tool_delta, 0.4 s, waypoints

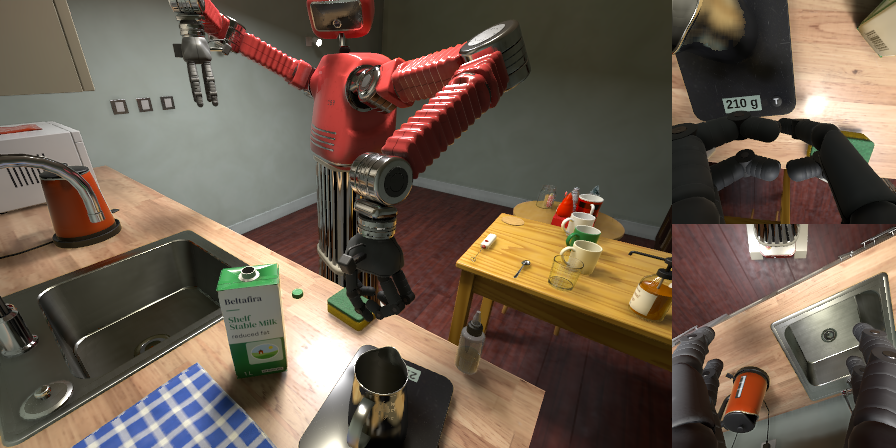R -365 73 944, 0 100 0, 42 0 -91, 126, tips 18 -74 147, 18 74 147, -18 74 147, -18 -74 147. L 53 381 422, -5 99 -14, -79 5 62, 0, tips 0 0 147, 18 -11 108, -18 -11 108, -18 11 108. Camera 483, -1 44 90, 100 1 0

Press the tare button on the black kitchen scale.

R500500500 L504487516501502499500t500500500i500499501m500500500r500500500
